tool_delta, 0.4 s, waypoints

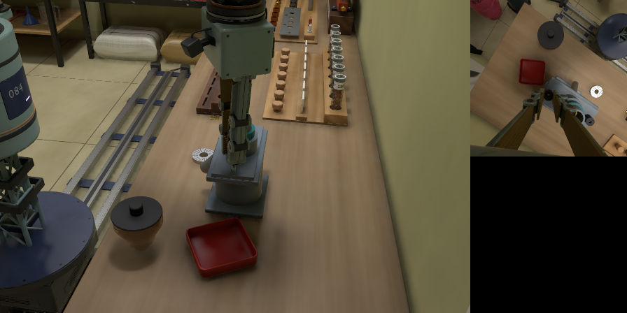R 3 461 693, 0 100 0, -31 0 95, 23. Camera 637, 1 57 82, 100 -1 0

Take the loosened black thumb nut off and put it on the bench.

R544525495500500527477
